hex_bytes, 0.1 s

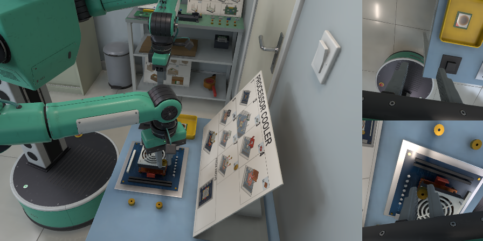R -25 597 505, 0 100 -1, -92 0 -39, 16. L -48 536 835, -1 100 -1, -13 -1 -99, 48. Camera 675, 3 66 76, 100 -4 0

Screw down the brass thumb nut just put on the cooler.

80180080080C7ECAA9EC88008008008008008008F4
